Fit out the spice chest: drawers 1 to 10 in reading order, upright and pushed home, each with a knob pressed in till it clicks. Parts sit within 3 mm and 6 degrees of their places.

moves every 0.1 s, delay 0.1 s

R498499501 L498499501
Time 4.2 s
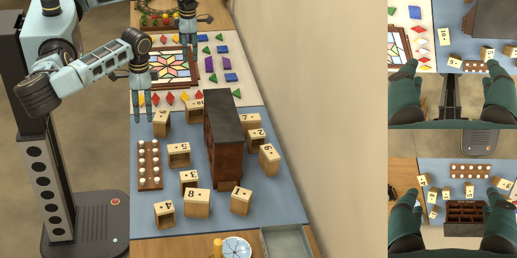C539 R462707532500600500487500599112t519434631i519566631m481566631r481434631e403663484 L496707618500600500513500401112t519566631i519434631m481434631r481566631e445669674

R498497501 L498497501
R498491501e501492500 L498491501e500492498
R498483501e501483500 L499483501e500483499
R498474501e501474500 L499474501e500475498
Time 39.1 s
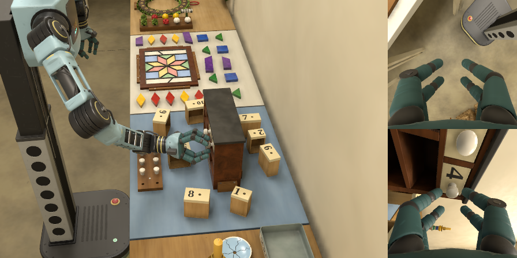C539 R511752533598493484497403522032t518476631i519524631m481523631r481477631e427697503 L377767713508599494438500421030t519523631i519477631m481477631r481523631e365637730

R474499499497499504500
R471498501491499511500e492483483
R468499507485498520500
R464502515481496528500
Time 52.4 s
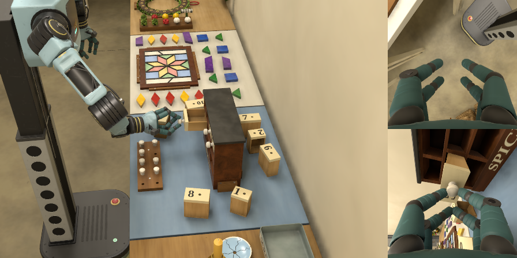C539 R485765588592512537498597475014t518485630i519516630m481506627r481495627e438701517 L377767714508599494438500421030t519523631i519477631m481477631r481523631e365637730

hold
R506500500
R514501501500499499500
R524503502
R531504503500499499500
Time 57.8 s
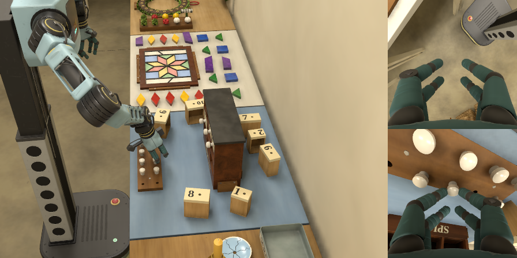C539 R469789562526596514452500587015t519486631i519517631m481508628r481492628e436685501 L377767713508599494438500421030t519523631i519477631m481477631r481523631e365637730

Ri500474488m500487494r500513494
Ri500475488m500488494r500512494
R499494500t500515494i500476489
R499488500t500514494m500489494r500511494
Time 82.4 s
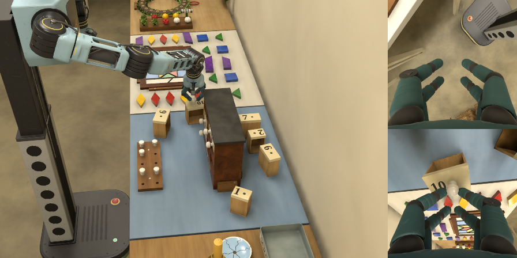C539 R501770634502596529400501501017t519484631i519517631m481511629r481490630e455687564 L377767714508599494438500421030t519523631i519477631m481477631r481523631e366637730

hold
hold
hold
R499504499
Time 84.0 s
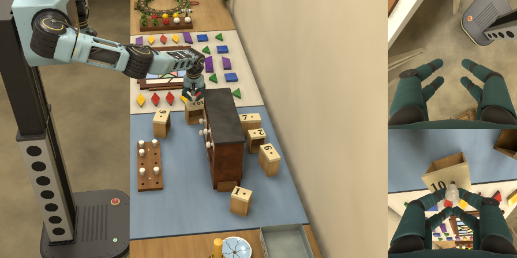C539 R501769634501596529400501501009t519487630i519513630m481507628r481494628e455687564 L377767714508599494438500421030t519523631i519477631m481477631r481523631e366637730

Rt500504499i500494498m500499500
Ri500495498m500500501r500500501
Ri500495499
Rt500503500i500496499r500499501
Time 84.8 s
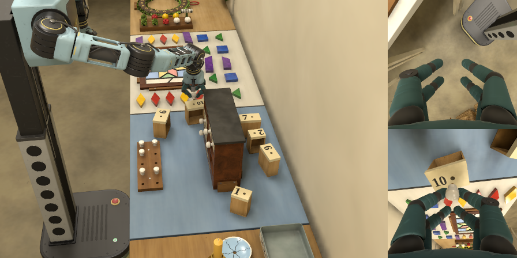C539 R501766634501596528400501501011t519487631i519514631m481510630r481490630e457684562 L377767713508599494438500421030t519523631i519477631m481477631r481523631e366637730

R498511500
R499508500i500499500m500502501
R499507499t500500499m500501500
R499507499t500500499i500499500
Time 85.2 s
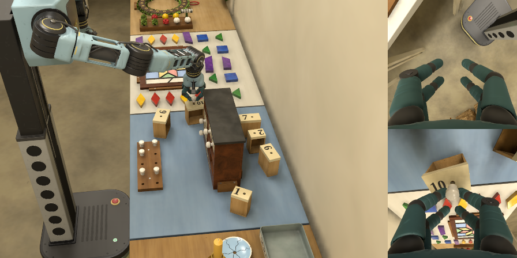C539 R501770634501597525400501499012t519487631i519515631m481512631r481488630e455687567 L377767714508599494438500421030t519523631i519477631m481477631r481523631e366637730

R498506499t500499500i500501500
R499504499t500497501i500503500m500503500r500497500
R499502499t500495501i500506500m500505500r500495500
R499500499t500491500i500509500m500509500r500491500
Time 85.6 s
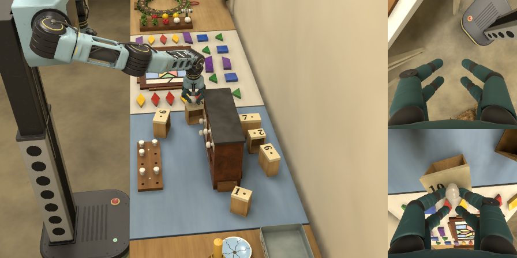C539 R501773634501597525400501499016t519484631i519516631m481514630r481486630e454688568 L377767714508599494438500421030t519523631i519477631m481477631r481523631e366637730

Ri500506500r500492501
Rm500506501r500494501
hold
R499495496502500500500r500498500
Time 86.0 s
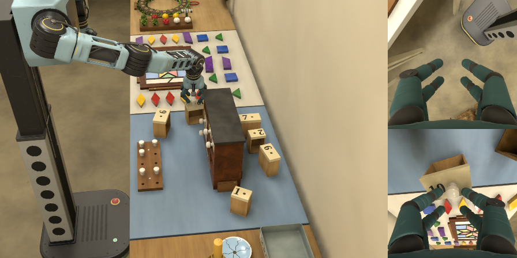C539 R501773634501597525400501500030t519476631i519523631m481522631r481478631e453688569 L377767714508599494438500421030t519523631i519477631m481477631r481523631e366637730

R499490494504500501500m500501500
R499490494504500501500
R499493496
R498496498
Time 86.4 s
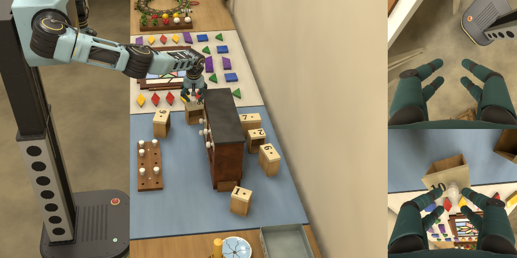C539 R501770633500596529400500500031t519476631i519523631m481523631r481477631e455687564 L377767714508599494438500421030t519523631i519477631m481477631r481523631e366637730

hold
hold
Rt500505500i500495500m500495500r500505500
R499500499i500494500
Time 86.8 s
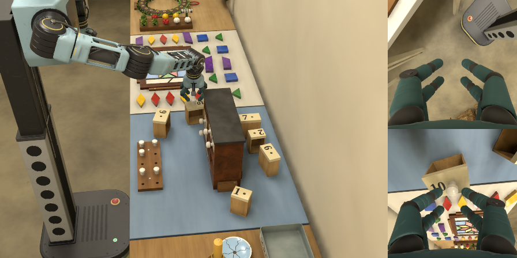C539 R501770633500596529400500500031t519476631i519523631m481523631r481477631e455687563 L377767714508599494438500421030t519523631i519477631m481477631r481523631e366637730

Rt500506500i500494500m500495500r500505500
Rt500506500i500494500m500495500r500505500
Rt500503500i500498500m500498500r500503500
Rt500509496i500485494m500486495r500514495
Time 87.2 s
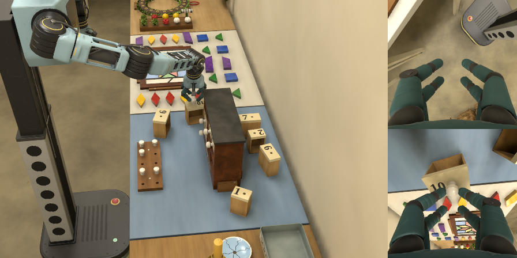C539 R501770633500596529400500500018t519483632i519517632m481517631r481483631e455687563 L377767714508599494438500421030t519523631i519477631m481477631r481523631e366637730

Rt500518491i500471484m500473486r500527486
Rt500521489i500467480m500471483r500528483
Rt500518491i500470483m500483489r500517489
R499499498t500519492i500470484m500483490r500517490
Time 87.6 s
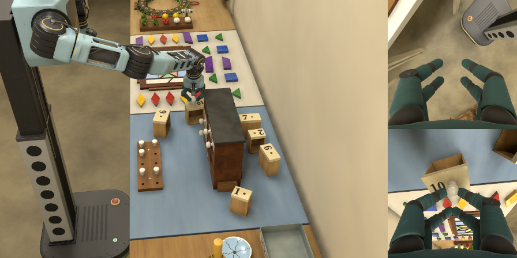C539 R501770633500596529400500500014t519485630i519515631m481505626r481495626e455687563 L377767714508599494438500421030t519523631i519477631m481477631r481523631e366637730

Rt500518492m500483491
Rt500519492m500483490
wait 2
R499503499t500518492i500471485m500484491r500516491
R499506499
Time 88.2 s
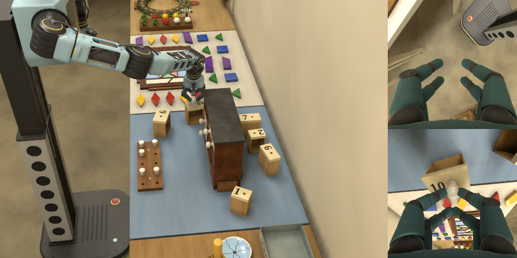C539 R501770633500596529400500500014t519485630i519515631m481505627r481495627e455687563 L377767714508599494438500421030t519523631i519477631m481477631r481523631e366637730

R499509499t500517493i500472486m500485492r500515492
R499511498
R499512498
R499513497
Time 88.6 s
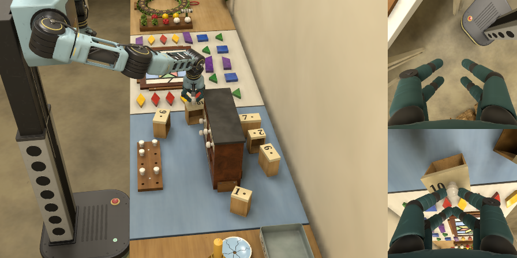C539 R501771634500596529400500499014t518485630i519515630m481505627r481495627e454688565 L377767714508599494438500421030t519523631i519477631m481477631r481523631e366637730

R499512497501500500500
R500510497t500519492i500472486m500484491r500516491
R500504497t500520491i500471484m500482489r500518489
R500496497i500470484
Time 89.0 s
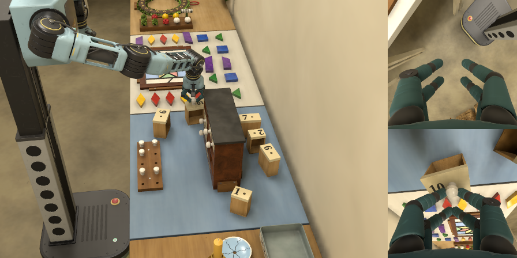C539 R501771634501596529400501500014t518485630i519514630m481505627r481495627e454688566 L376767713508599494438500421030t519523631i519477631m481477631r481523631e366637730

R499486497
R499478498
R498479498
R497487498
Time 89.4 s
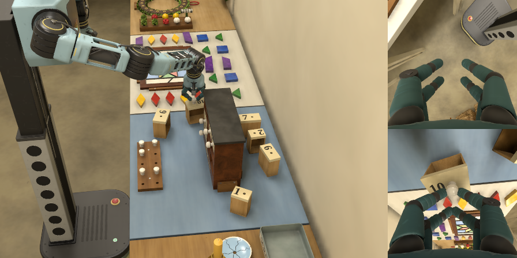C539 R501768633500596529400500500014t518485630i519515630m481505627r481495627e456686562 L378767714508599494438500421030t519523631i519477631m481477631r481523631e366637730

Re502495502
hold
Rt500519492i500470484m500483490r500517490
hold
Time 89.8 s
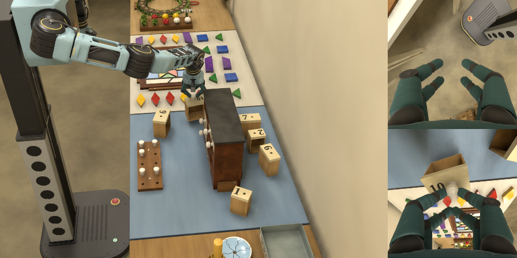C539 R501765633500596529400500500014t518485630i519515630m481505627r481495627e457684560 L377766714508599494438500421030t519523631i519477631m481477631r481523631e365637730

hold
hold
R499496499500504499500t500518492i500471485m500484491r500516491
R499493498501510498500
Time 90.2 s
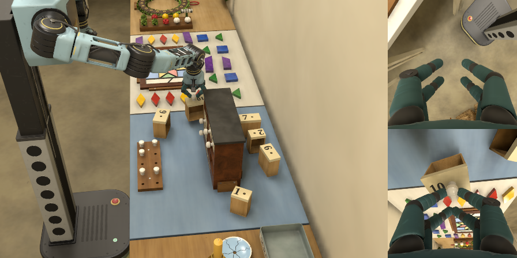C539 R501765633500596530400500500014t518485630i519515630m481505627r481495627e457684560 L377767714508599494438500421030t519523631i519477631m481477631r481523631e365637730

R498488496503517496500
R496485493506521494500
R492482487510524493500i500472485m500485491r500515491
R488480481515525492500
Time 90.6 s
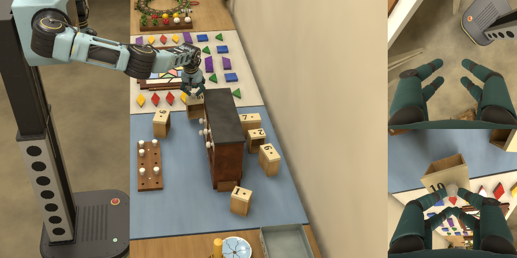C539 R501762632509595531401504516014t518485630i519515631m481505627r481495627e459682554 L377767714508599493438500421030t519523631i519477631m481477631r481523631e365637730

R483480473521527494500
R481480466526528498500
R479483458530531503500
R480486452533534508500
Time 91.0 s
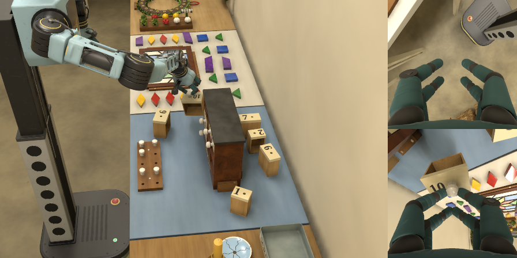C539 R497755625529585545412505547014t518485630i519515630m481505627r481495627e457680533 L377767714508599493438500421030t519523631i519477631m481477631r481523631e365637730

R482492447535537513500
R484496444536538518500
R486501442535538523500
R487505441534538526500
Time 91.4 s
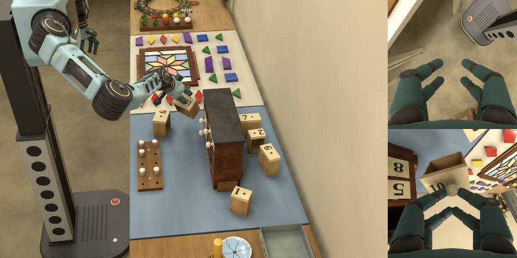C539 R491751608542568560441470575014t518485630i519515631m481505627r481495627e441687508 L377766713508599494438500421030t519523631i519477631m481477631r481523631e366637730

R488509442533537529500
R489512443532537531500
R489515444532536533500
R489516446532536534500
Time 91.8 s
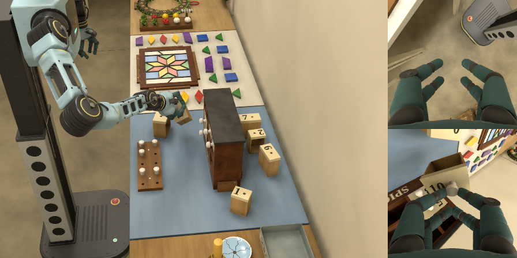C539 R487753589549558565492429570014t518485630i519515631m481505627r481495627e422689495 L377766713508599494438500421030t519523631i519477631m481477631r481523631e366637730

R489517448532536533500
R489518450532536533500
R489520452533536532500
R489521454533536531500
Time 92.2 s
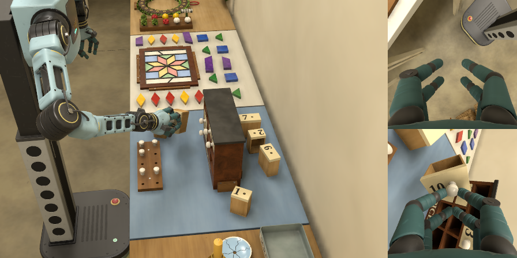C539 R484758571554554564547417530014t518485630i519515631m481505627r481495627e409687489 L377766713508599494438500421030t519523631i519477631m481477631r481523631e366637730

R490522456534536529500
R491522459534537526500
R493523462535538523500
R494524465534539520500
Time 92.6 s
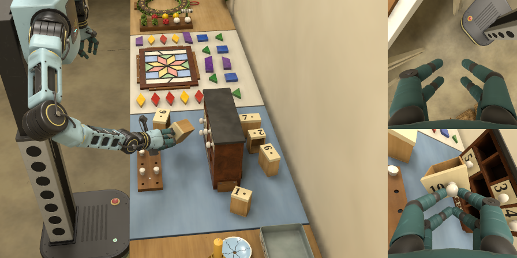C539 R480765555563550560575439472014t518485630i519515631m481505627r481495627e401687487 L377766713508599494438500421030t519523631i519477631m481477631r481523631e366637730

R496524468534540516500
R499525472534540512500
R502525477533541508500
R506525482532540505500
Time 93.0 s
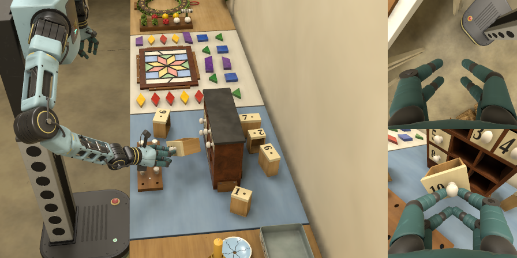C539 R480773543578542546558477422014t518485630i519515631m481505627r481495627e393694490 L377766713508599494438500421030t519523631i519477631m481477631r481523631e366637730

R508522489530536502500
R510518495527530500500
R509511500521520499500
R507505502515511499500
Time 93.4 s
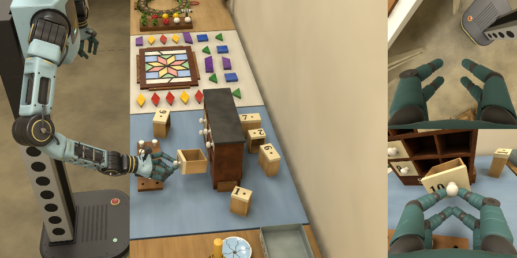C539 R482781537592533523519513403014t518485630i519515631m481505627r481495627e386707501 L377766713508599494438500421030t519523631i519477631m481477631r481523631e366637730

R503502502508505499500
hold
hold
hold
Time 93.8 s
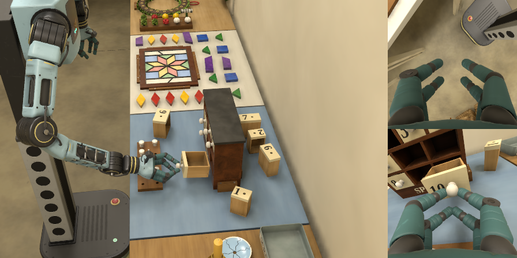C539 R484782538594529517509526404014t518485630i519515631m481505627r481495627e386710504 L377766713508599494438500421030t519523631i519477631m481477631r481523631e366637730

Rt501517493
hold
R500500501
hold
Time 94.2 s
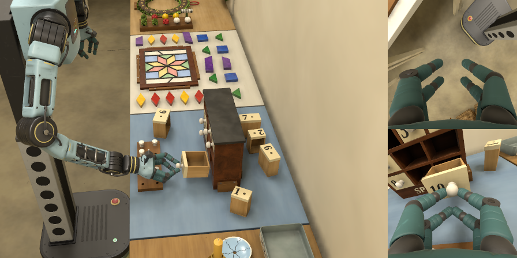C539 R484782538594529517509526404014t518485630i519515630m481505627r481495627e386710504 L377766713508599494438500421030t519523631i519477631m481477631r481523631e366637730

Rm500485492
R500500500
hold
Rr500515492
hold
R502500500500501499500
R505501501500502499500
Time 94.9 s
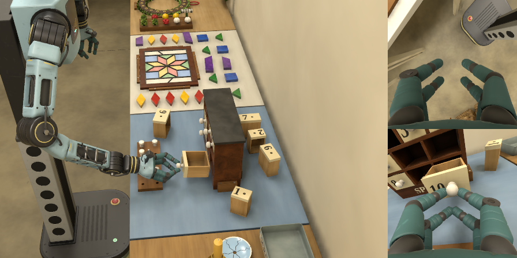C539 R485782538594529517509526404014t519485630i519515630m481505627r481495627e387710505 L377766713508599494438500421030t519523631i519477631m481477631r481523631e366637730

R508501502500503499500
R509500502
R510500501t500516493i500473486m500486492r500514492
R511501501
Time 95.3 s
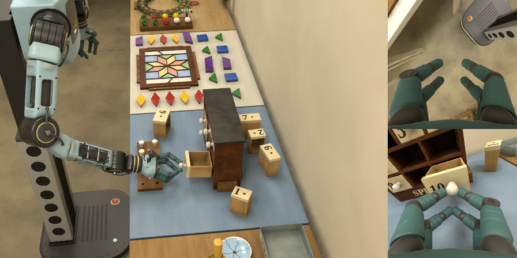C539 R487782539595528514507526404014t519485630i519515630m481505627r481495627e387712507 L377766713508599494438500421030t519523631i519477631m481477631r481523631e366637730

R509501501
R506500500
hold
hold
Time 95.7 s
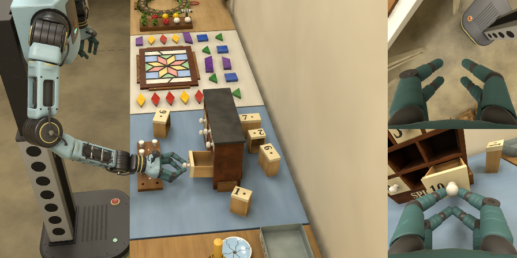C539 R490783539595528514507526404014t519485630i519515631m481506627r481495627e389713508 L377766713508599494438500421030t519523631i519477631m481477631r481523631e366637730

hold
Ri501472486m500485492r500515492
R501500500
R506502501501499499500
R514504502
R524505503
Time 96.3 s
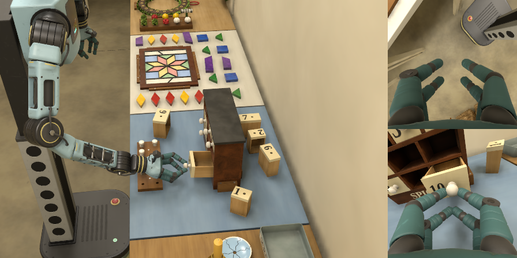C539 R492783539595528515508526404014t519485630i519515631m481505627r481495627e390714508 L377766713508599494438500421030t519523631i519477631m481477631r481523631e366637730

R532506503500499500500t500516494i501473486m500486492r500514492
R536505504500499500500
R535503503500499500500
R529501503i501474487m500487493r500513493
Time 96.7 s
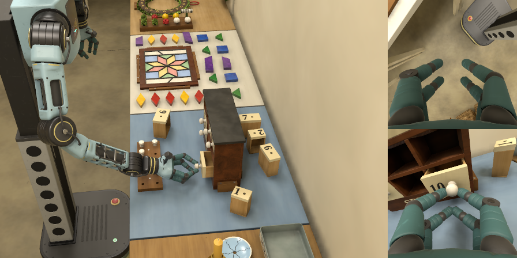C539 R502785541595527516509526404014t519485630i519515631m481506627r481495627e398716512 L377766713508599494438500421030t519523631i519477631m481477631r481523631e366637730

R522500502t500512496i501480491m500490495r500510495
R515500501t500504499i500493498m500497499r500503499
R509500501t500499500i500501500m500501500r500499500
R504500500t500497500i500503500m500503500r500497500
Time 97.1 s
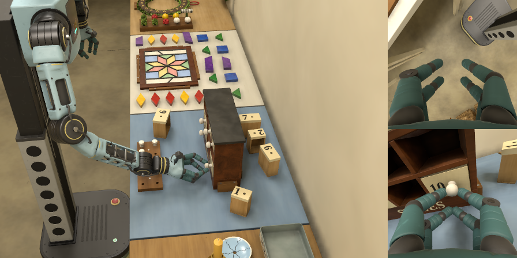C539 R510786541595527516509526404016t519484631i519516631m481506628r481494628e405717515 L377766713508599494438500421030t519523631i519477631m481477631r481523631e366637730

R502500500t500495500i500504500m500505500r500495500
Rt500492500i500507500m500511502r500488502
Rt500495500m500512503r500487503
Rt500498500i500503500m500510502r500489502
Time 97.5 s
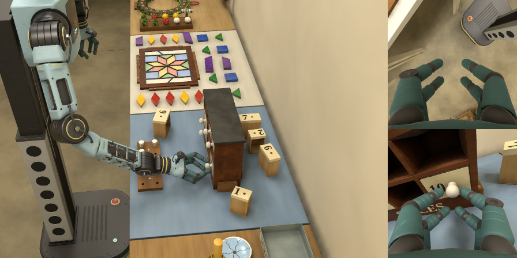C539 R511786542595527516509526404028t519477631i519522631m481514629r481486629e406718516 L377767713508599494438500421030t519523631i519477631m481477631r481523631e366637730

Rm500507501
Rm500504501r500496501
hold
R498499499m500502501
hold
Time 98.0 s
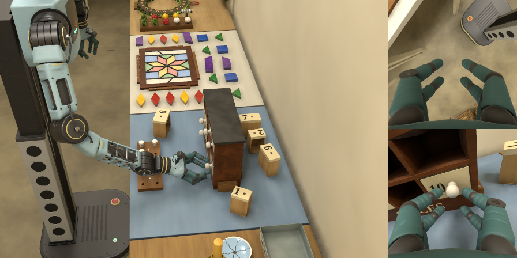C539 R511786542595527516509526404031t519476631i519523631m481522631r481477631e406718516 L377767713508599494438500421030t519523631i519477631m481477631r481523631e366637730

hold
hold
hold
R494500499
R488500498
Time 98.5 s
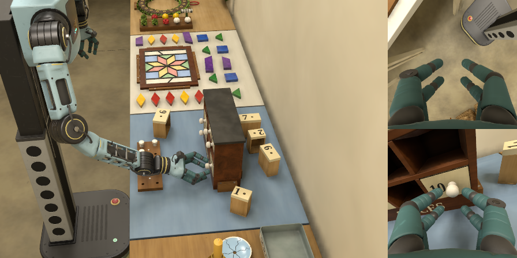C539 R511785541595527516509526404031t519476631i519523631m481523631r481477631e406717516 L377767713508599494438500421030t519523631i519477631m481477631r481523631e366637730

R481500498
R476500497500499501500
R474499498498496506500
R474498499497491513500
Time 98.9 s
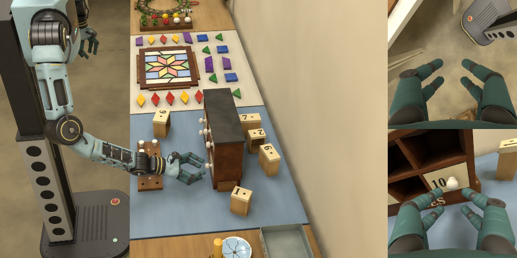C539 R505786541595528517509526404031t519476631i519523631m481524631r481477631e402717514 L377767713508599494438500421030t519523631i519477631m481477631r481523631e366637730

R471495504496484520500
R467493509497478524500
R462489516496472526500e480478475
R457486520495469527500e487477476
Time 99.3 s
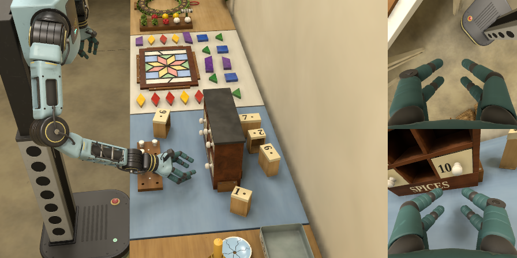C539 R495785542584547529519525405031t519476631i519523631m481524631r481477631e394711505 L377767713508599494438500421030t519523631i519477631m481477631r481523631e366637730

R452483525491468527500
R447481530487469526500
R445482534482472525500
R445484534478477524500
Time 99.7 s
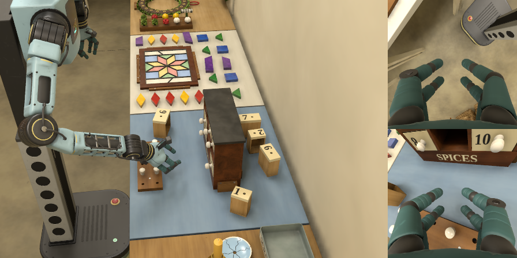C539 R479781551550572548544526414031t519476631i519523631m481524631r481477631e391703497 L377766713508599494438500421030t519523631i519477631m481477631r481523631e366637730

R449488532475484522500
R455492528473491520500
R462496525473497519500
R467500523473502519500
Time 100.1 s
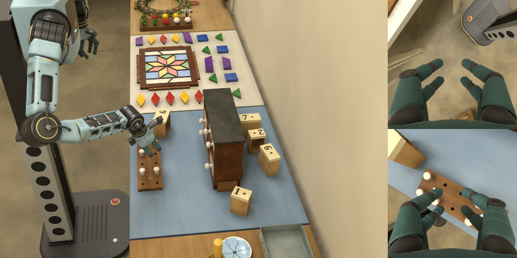C539 R460777562519593532556517419031t519477631i519523631m481524631r481477631e394703497 L377766713508599494438500421030t519523631i519477631m481477631r481523631e366637730

R473507520474505520500
R479513516476507520500
R487515511482505516500
R493514507489503512500
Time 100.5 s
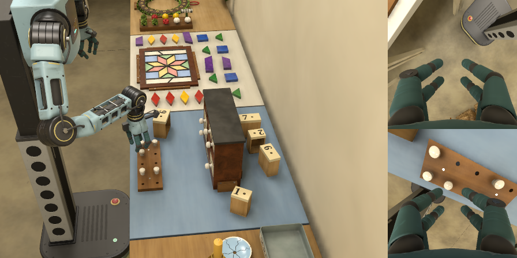C539 R449779568497600502551503414031t519477631i519523631m481524631r481477631e401715510 L377766713508599494438500421030t519523631i519477631m481477631r481523631e366637730

R497509502
hold
hold
hold
